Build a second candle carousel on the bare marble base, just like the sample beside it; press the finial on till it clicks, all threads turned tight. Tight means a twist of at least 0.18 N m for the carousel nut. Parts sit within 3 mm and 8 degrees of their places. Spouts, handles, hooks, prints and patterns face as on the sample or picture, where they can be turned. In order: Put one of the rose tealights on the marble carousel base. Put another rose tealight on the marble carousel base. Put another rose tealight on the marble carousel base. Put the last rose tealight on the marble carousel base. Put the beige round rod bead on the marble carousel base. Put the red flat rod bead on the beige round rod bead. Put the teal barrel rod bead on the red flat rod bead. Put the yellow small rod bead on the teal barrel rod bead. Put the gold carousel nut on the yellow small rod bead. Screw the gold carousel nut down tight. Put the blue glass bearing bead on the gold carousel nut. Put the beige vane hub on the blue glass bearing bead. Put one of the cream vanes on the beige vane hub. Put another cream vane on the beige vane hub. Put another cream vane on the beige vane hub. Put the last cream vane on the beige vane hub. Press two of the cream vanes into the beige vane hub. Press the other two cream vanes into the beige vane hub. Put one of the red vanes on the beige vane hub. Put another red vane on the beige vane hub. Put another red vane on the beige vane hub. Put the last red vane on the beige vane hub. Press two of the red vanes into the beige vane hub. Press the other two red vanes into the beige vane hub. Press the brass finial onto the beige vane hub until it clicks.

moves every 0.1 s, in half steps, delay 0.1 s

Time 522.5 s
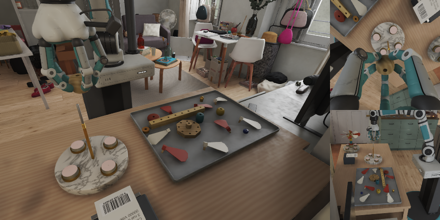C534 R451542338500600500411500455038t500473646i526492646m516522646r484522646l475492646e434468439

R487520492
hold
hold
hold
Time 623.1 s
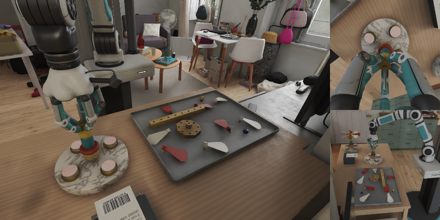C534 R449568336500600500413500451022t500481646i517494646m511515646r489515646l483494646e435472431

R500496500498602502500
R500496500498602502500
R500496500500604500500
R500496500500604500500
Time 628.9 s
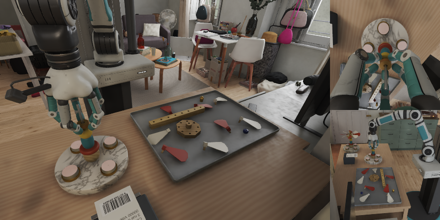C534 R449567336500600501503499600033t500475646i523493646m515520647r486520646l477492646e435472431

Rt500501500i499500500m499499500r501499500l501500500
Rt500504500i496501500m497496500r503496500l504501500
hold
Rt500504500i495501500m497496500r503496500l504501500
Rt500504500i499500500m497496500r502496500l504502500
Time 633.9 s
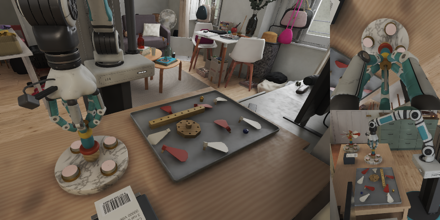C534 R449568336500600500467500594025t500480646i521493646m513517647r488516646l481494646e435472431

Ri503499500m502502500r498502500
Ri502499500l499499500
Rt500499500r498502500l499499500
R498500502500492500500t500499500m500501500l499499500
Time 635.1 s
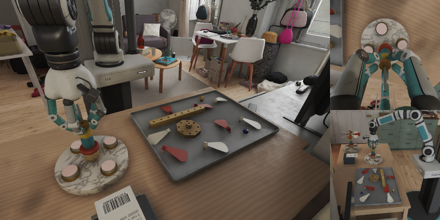C534 R449568336500600500400500502034t500475647i523492646m515520647r486520647l476492647e435472431

R500498502500398500500
R500498502500396500500
R498498502500396500500
R498498502500398500500
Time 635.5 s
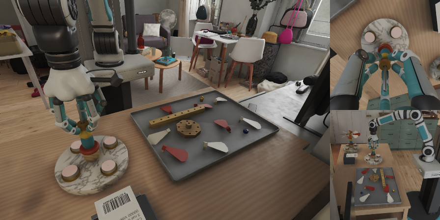C534 R449568336500600500428500430034t500475647i523492646m515520647r486520647l476492647e435472431

R498498500500398500500
R500498500500396500500
R500498502500396500500
R500498502500398500500
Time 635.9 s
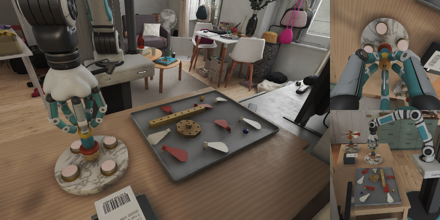C534 R449568336500600500509500400034t500475647i523492646m515520647r486520647l476492647e435472431

R498498502502398500500
R498500502502396500500
R500500502500396500500
R500498502500398500500
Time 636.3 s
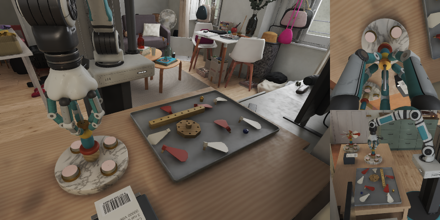C534 R449568336500600500577500436034t500475647i523492646m515520647r486520647l476492647e435472431

R500498502500398500500
R498498502500396500500
R498498502500396500500
R500498502500398498500
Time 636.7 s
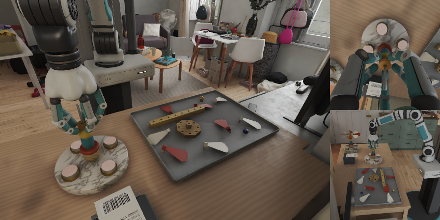C534 R449568336500600500600500499034t500475647i523492646m515520647r486520647l476492647e435472431

R500498502500398498500
R498498502500396500500
R498498502500396500500
R500498502500398500500
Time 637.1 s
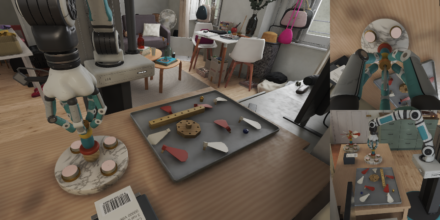C534 R449568336500600500571500570034t500475647i523492646m515520647r486520647l476492647e435472431

R500498502500398500500
R500498502500404500500
R500500502500440500500
hold
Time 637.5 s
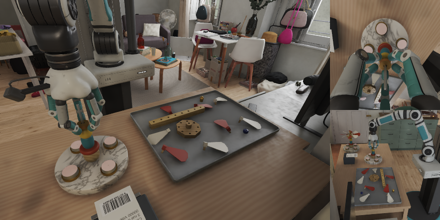C534 R449568336500600500504500600034t500475647i523492646m515520647r486520647l476492647e435472431

R498498502
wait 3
Rt500504500i497501500m498497500r502497500l504501500
Rt500505500i496501500m497496500r503496500l505501500
Rt500505500i496501500m497496500r503496500l505502500
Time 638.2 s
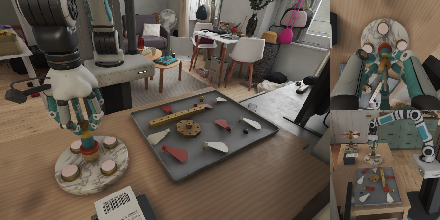C534 R449568336500600500504500600032t500476647i523493646m514519647r486520647l477493647e435472431

Rt500505500i496502500m497496500r503496500l505502500
Rt500501500i496502500m499500500r502496500l504501500
Rt500504498i497501498m497496497r502496497l505501497
Rt500509495i490503494m492489493r506491493l511503493
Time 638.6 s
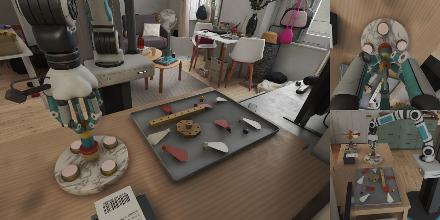C534 R449567336500600500504500600025t500480648i519494647m512517648r488516647l481494648e435472431

Rt500513492i484505490m489484489r510486489l517506489
R500498502500522500500t500513493i484505490r510485490
R500498502498564500500i484505491
R498496502498594500500r509486491
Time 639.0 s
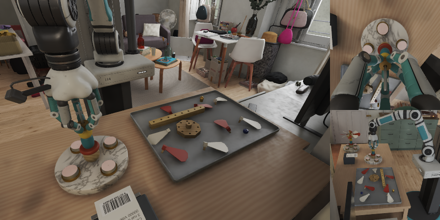C534 R449568336500600501511499599022t500481646i518494646m511516646r490515645l483494646e435472431

R498496502500602500500m490485490
R500496502500602500500
R500496502500604500500
R500496502500604500500
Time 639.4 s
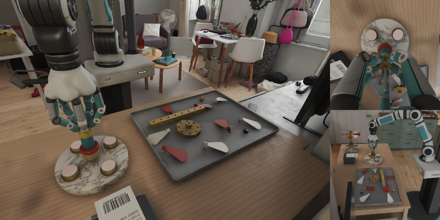C534 R449568336500600500575500566022t500481646i518494646m511515646r490515645l483494646e435472431

R500496502500602500500
R500496502500602500500
R500496502500604500500
R500498502498604500500
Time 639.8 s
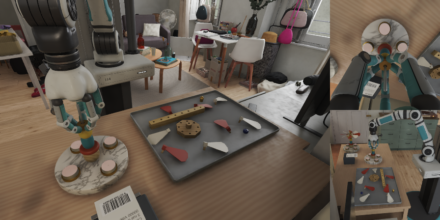C534 R449568336500600501600500494022t500481646i518494646m511515646r490515645l483494646e435472431

R500498502498604500500
R500496502500602500500
R500496502500602500500
R500496502500604500500t500513493i485506491r508485491
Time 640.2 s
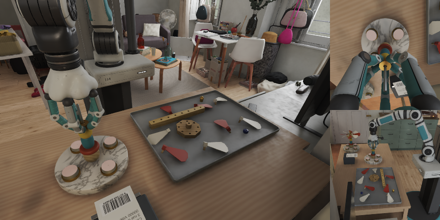C534 R449568336500600500566500425022t500481646i517494646m511515646r490515645l483494646e435472431

R500496502500604500500
R500496500500602500500
R500496500500602500500
R500496502498604500500
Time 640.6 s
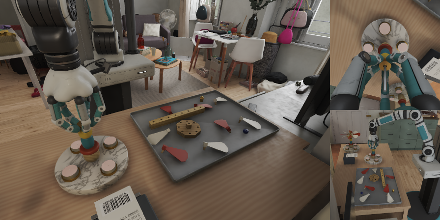C534 R449568336500600501484501401022t500481646i518494645m511515646r489515646l483494646e435472431

R500498500498604500500
R500496500500602500500i485506491m491484490
R500496500500602500500
R500496500500604500500
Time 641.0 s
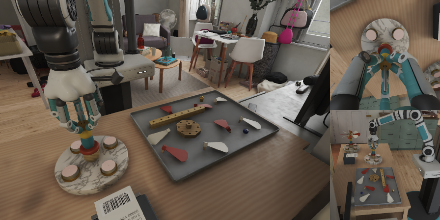C534 R449568336500600500425500434022t500481646i517494645m511515646r489515646l483494646e435472431

R500496500500604500500
R500496500500604502500
R500496500498604502500
R500496500498602500500
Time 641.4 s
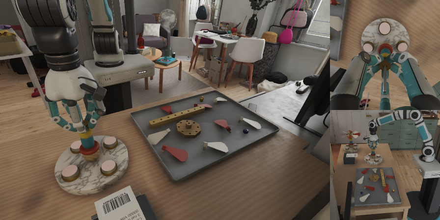C534 R449568336500600501400500508022t500481646i517494645m511515646r490515646l483495646e435472431

R500496502498602500500
R500496500500604500500
R500496500500604500500i486508491r506483491l517502491
R500496502500580500500i487510492m488487491r504482491l517500491
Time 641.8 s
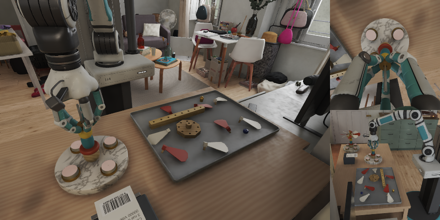C534 R449568336500600501443499582022t500482646i516492645m513514646r492517646l482497646e435472431

R500496502500538500500
Ri488512492m486488491r503481491l518498491
hold
Ri488513491m486489490r502480490l518497491
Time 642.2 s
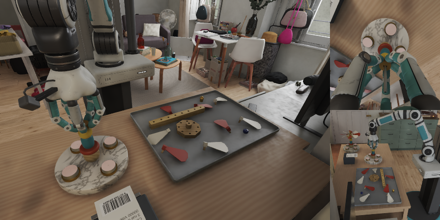C534 R449568336500600501466499594022t500482646i516491645m513513646r492517646l482497646e435472431

Rt500506497i493506496m493494496r503491496l509499496
Rt500501500i500499500m501500500r501500500l500501500
Rt500499500r500501500l500501500
Ri501500500m500500499l499500500
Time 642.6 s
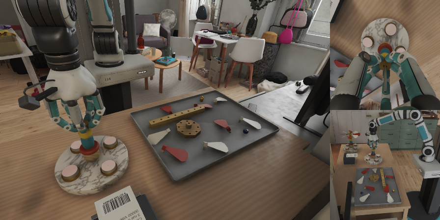C534 R449568336500600501466499594023t500481646i517491646m514514647r492518646l482497646e435472431

Rt500499499m500500499r499500499
Ri501500499m500501499r499500499l499499499
Rt500497499i503500499m501502499r497502499l497499499
Rt500497500i504499499m501503500r497502500
Ri502500500m501502500r498501500
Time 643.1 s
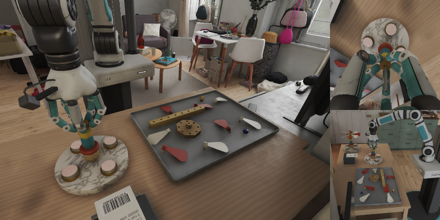C534 R449568336500600501466499594029t500478645i520490645m515516646r490520645l479496645e435472431

Ri502501501m500502501r498500501l498498501
R498500502498478500500t500499501m499502501r498499501l499497501
R498500502500436500500i501502501r498499501l499497501
R498498502500406500500t500499501i501501501m499501500
